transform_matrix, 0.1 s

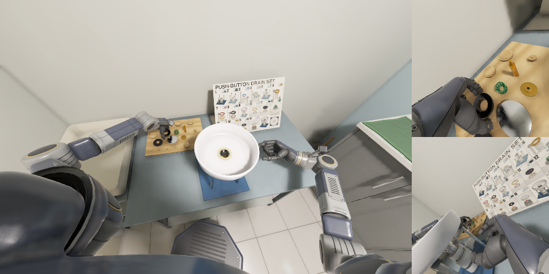R 476 -150 145, -42 90 -14, 91 42 0, 27, tips 15 18 125, 15 76 126, 6 44 74, -10 40 66, -21 39 59. L 571 377 32, 0 0 -100, -98 -20 0, 68, tips 15 -5 125, 24 -88 126, 6 -88 125, -10 -40 66, -21 -39 59. Base. Head 13 52. Camera 107 18 664, 60 14 -79, 23 -97 0
right matrix: -0.060 0.906 -0.420 0.476 0.125 0.424 0.897 -0.150 0.990 0.002 -0.139 0.145; gripper: 0.027; thumb: 0.015 0.018 0.125; index: 0.015 0.076 0.126; middle: 0.006 0.044 0.074; ring: -0.010 0.040 0.066; little: -0.021 0.039 0.059
left matrix: 0.202 -0.979 0.001 0.571 -0.979 -0.202 -0.002 0.377 0.003 -0.001 -1.000 0.032; gripper: 0.068; thumb: 0.015 -0.005 0.125; index: 0.024 -0.088 0.126; middle: 0.006 -0.088 0.125; ring: -0.010 -0.040 0.066; little: -0.021 -0.039 0.059
base: 0.000 0.000 0.000
head: 0.230 0.901

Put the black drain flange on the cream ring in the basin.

right thumb: 0.015 0.018 0.124; middle: 0.006 0.044 0.075; ring: -0.010 0.040 0.067
left matrix: 0.203 -0.979 0.001 0.572 -0.979 -0.203 -0.002 0.378 0.002 -0.001 -1.000 0.033; gripper: 0.053; thumb: 0.015 -0.015 0.125; index: 0.024 -0.078 0.126; middle: 0.006 -0.078 0.125; ring: -0.010 -0.041 0.066
